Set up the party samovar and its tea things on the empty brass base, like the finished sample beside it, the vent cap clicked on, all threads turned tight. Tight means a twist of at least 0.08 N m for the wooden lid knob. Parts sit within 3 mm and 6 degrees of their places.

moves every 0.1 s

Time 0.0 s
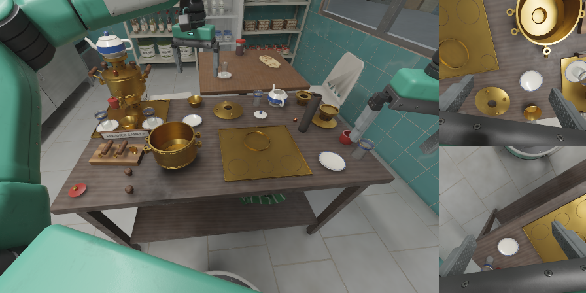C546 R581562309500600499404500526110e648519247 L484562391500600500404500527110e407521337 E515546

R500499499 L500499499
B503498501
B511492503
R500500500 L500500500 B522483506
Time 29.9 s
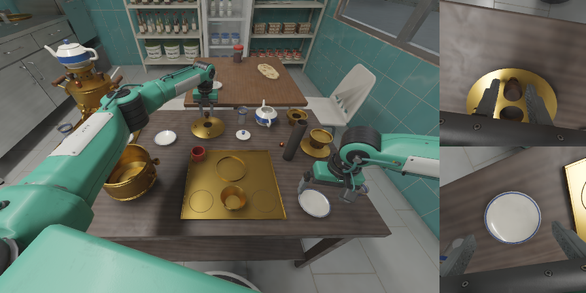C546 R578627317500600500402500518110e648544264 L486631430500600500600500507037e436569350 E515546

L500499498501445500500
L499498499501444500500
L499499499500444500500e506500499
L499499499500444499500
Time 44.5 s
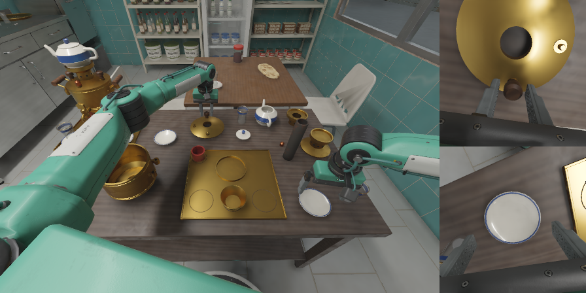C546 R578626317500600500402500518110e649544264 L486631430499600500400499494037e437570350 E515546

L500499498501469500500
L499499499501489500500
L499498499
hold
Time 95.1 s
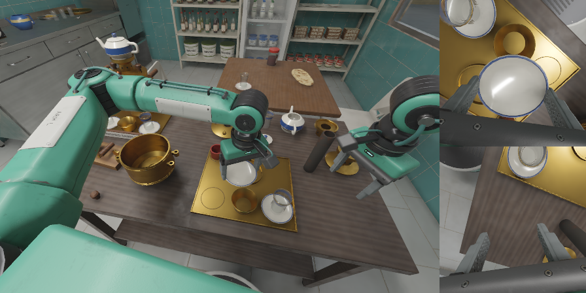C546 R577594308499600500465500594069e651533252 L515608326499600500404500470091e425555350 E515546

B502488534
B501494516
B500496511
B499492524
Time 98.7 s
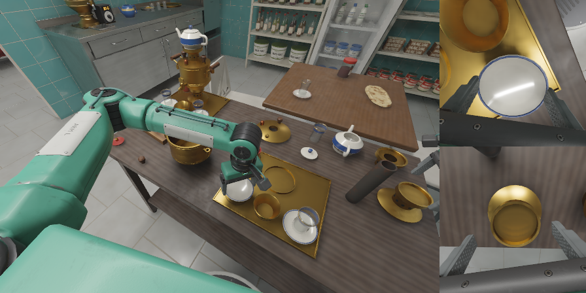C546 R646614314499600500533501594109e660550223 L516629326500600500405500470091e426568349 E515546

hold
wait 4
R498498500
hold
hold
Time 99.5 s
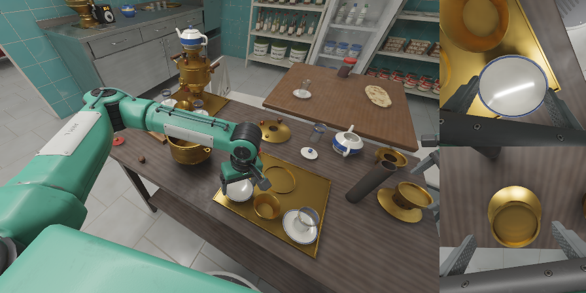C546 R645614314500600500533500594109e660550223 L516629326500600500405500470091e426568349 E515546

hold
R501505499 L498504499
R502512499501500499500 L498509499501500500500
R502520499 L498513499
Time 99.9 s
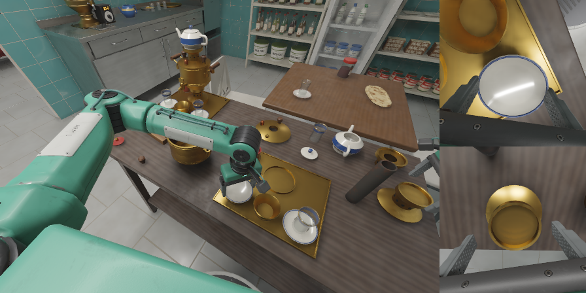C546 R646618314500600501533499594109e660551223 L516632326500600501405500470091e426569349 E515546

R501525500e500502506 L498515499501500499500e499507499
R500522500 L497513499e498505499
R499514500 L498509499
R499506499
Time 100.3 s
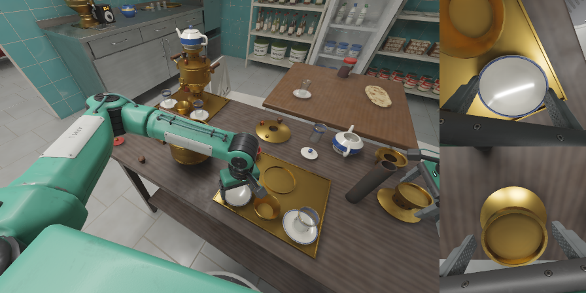C546 R646627314500600500533500594109e661552224 L515637326500600501405501470091e425571349 E515546

hold
L499501500
R499498499500500500460
hold
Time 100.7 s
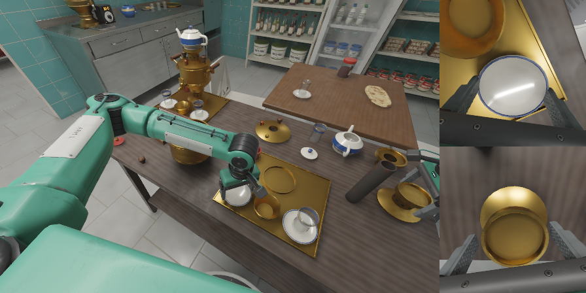C546 R646627314500600500533499594093e660552224 L515637326500600501405501470091e426571349 E515546

hold
hold
R499499500
hold
hold
L499499500
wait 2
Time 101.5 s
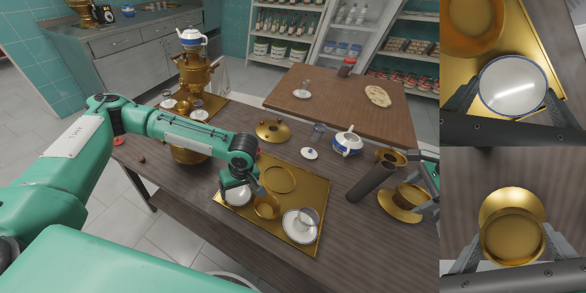C546 R646627314500600501533499594083e660552224 L515637326500600501405501470091e425571349 E515546

hold
L499500499500500500518
hold
hold
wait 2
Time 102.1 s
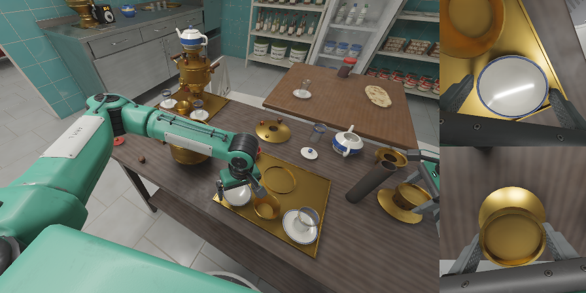C546 R646627314500600501533499594083e660552224 L515637326500600501405501470109e425571349 E515546

R499494499 L499494499
R499487500 L499487499
R498474501 L499473499
R496461503500499500500 L499458499
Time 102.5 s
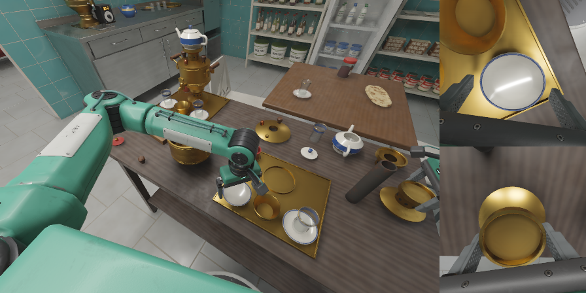C546 R646622314500600500533500594083e660551223 L515631325500600501405501470109e425568349 E515546

R491453510500498500500 L495446501500499500500
R486451518500496499500e499493512 L489440504500497500494e490465499
R480458531500493499500e493479535 L477442510500492500500
R473469542500491500500 L464450517500488500493
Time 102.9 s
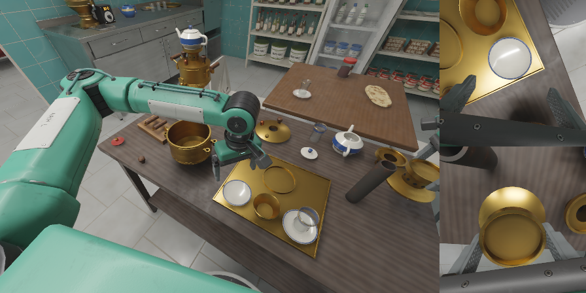C546 R641604323500600500527500596083e659545232 L510606328500600502407501464103e419554349 E515546

R468480550500490500500 L452467523500484500500
R465493551500489500500 L445482526500481500493
R463499550501488499500 L442493528500480500500
R460501546501487499500e476495553 L440501528500480500493
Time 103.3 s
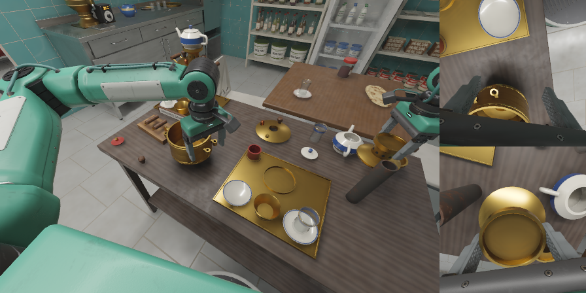C546 R627599345500600500511500599083e652539255 L488597339500600502420501441089e395551339 E515546

R453502539501486500500e474494549 L440505528499479500500
R446502531500486500500 L439506528500479500493
R442502517500486500500 L440506528500480501500e459505467
R439503504500485500500 L441505528500480501493e465503468
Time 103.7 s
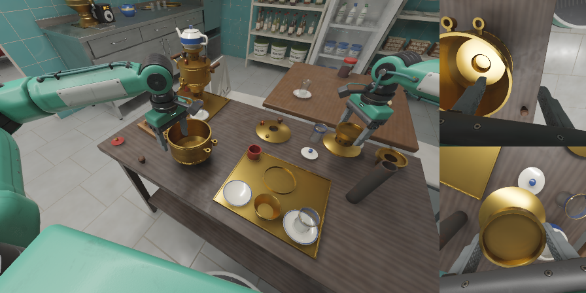C546 R605602359500600500489500599083e641538273 L462600352500600501442501419075e373554324 E515546

R440503490501486500500 L442504528500479500500e470503469
R442503480500487500500 L441504528500479500493
R444501474500488500500 L442504528500480501500
R444502471500489500500 L442505528501480501493
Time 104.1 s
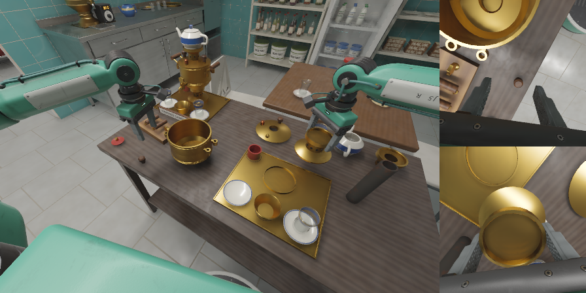C546 R578603352501600500469500595083e636537280 L436601366500600500471500404061e361556311 E515546

R448506471500490501500e487497514 L442505528501480500500
R451510472499490501500 L442505529500479500493
R463517478500492500500 L443505528500480500500
R478526486500495500500 L443506528501480501493
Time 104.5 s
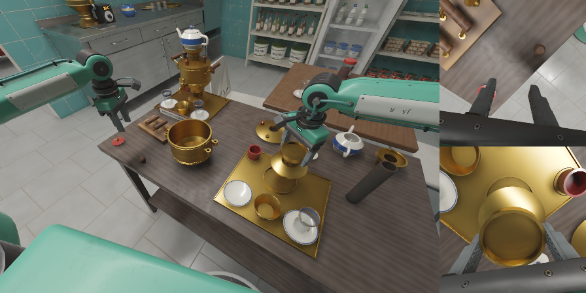C546 R558609341501600500455500590083e631537286 L411605379501600500501500400047e356557303 E515546

R490525493 L446511527501481501500
R498517497 L453521524500483501500
R500508498 L465530518500487500500
L480535510501492500500e502504505
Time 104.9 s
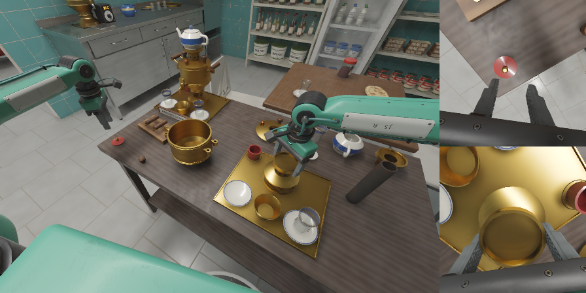C546 R555618340500600500454500589083e630542288 L390614389501600499527499404040e355559302 E515546

L492530504e502502504
L498520501501499501500
R501498499 L501510500
hold
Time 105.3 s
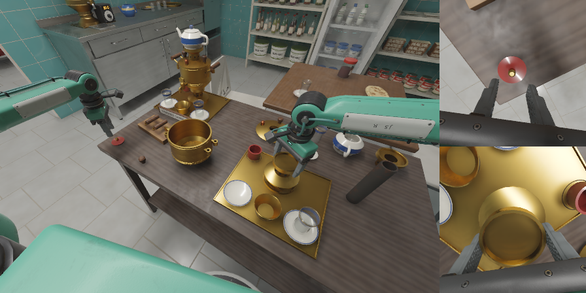C546 R555618340500600500454500589083e630541288 L387624391500600500531500405040e356560302 E515546

L501500499
hold
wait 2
R501498499 L501498499
R502498498 L502497499
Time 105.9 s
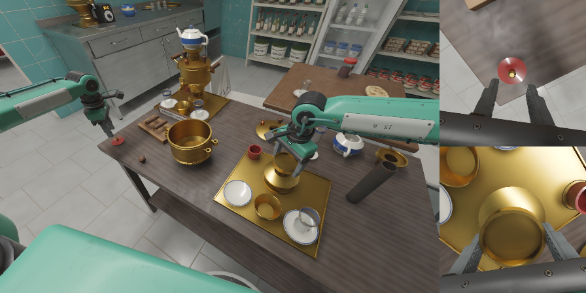C546 R555618340500600500454500589083e630542288 L387624391500600500530500405040e356560302 E515546

R503498498
hold
hold
R500498499
R500499499 L501499499
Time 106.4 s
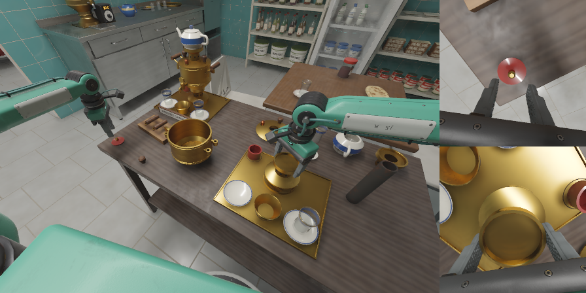C546 R555618339500600500454500589083e630542288 L388624391500600500530500405040e356560302 E515546

R501503499 L501504499
R502507499 L502510500
R502511499499499501500 L502518501
R501513499e498506503 L501522500
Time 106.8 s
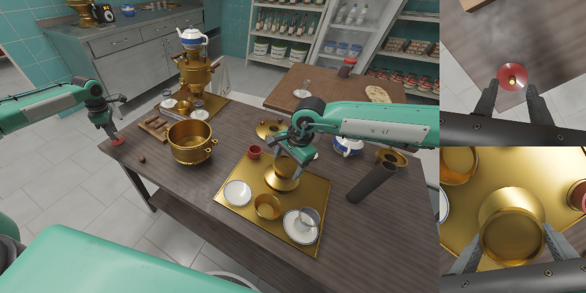C546 R556622339500600499453501588083e630544288 L388630391500600500531500405040e356561303 E515546

R501511499 L501519499
R500506499 L501513499
L501506499
R501501498
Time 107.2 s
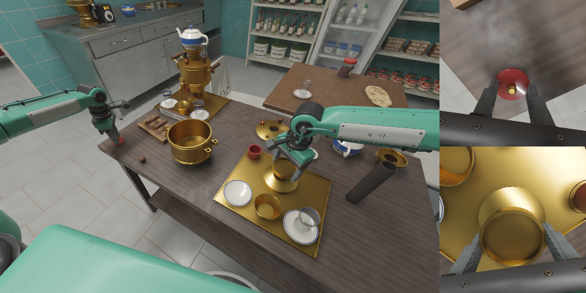C546 R556625340499600500453499588083e630545289 L388636392500600500530500405040e357563304 E515546

hold
L500498499500500500460
hold
hold
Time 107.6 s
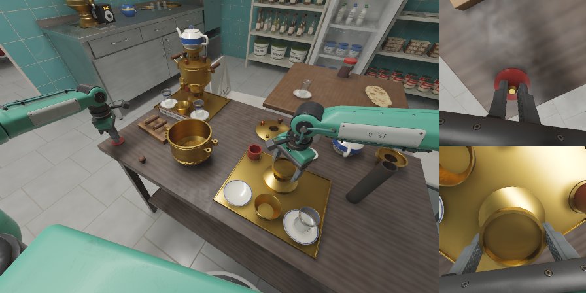C546 R556625340499600500453499588083e630545289 L388636392500600500530500405012e357563304 E515546

hold
hold
hold
R501498499500500500500
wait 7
R500499499500500500519
hold
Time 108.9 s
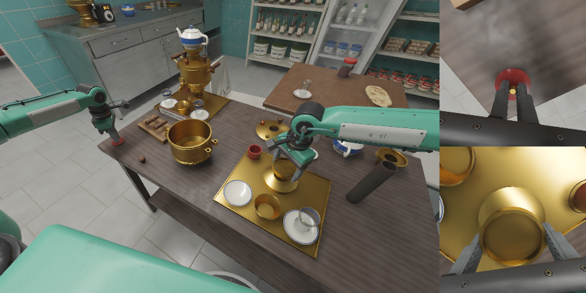C546 R556625340499600500453499588083e631545289 L388636391500600500530500405012e357563304 E515546

hold
hold
R501499498 L501497499
R501495498 L501491499
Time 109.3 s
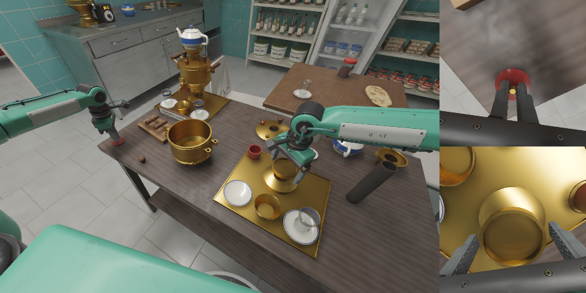C546 R556625339499600500453500588102e631545288 L388635391500600500530500405012e357563304 E515546

R501488498499500499500 L501483500
R501475498 L504471500500501500500
R504465496 L509463502500502500500
R513460486500501500500 L520459507500504500500
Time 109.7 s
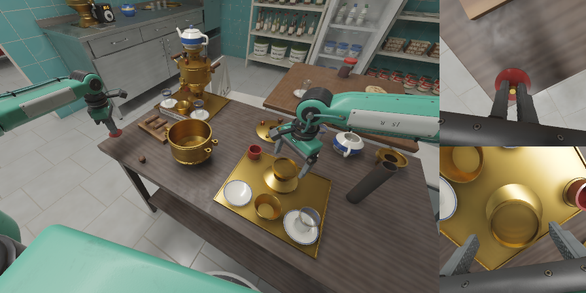C546 R557613338500600499453501588102e631540287 L391622393500600500528500404012e357561304 E515546

R522459476500502500500 L533461512500506500500
R528460470500502499500e523480466 L546472518500508500500
R530463468500502499500e522483464 L554485521500510501500e530495537
R526470472499502499500e519489468 L557493523500511501500e534496539
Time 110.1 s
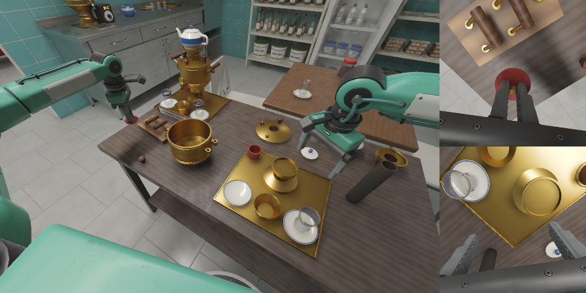C546 R569596326501600500456501590102e641532272 L411612401500600500515500401012e365559316 E515546

R520479478e515495475 L558497524500510500500e537499538
R511492487499501500500e508500487 L559499524500510499500e541501537
R505502494e503502496 L559499523500511500500e543501535
L558499521501511500500e545500532
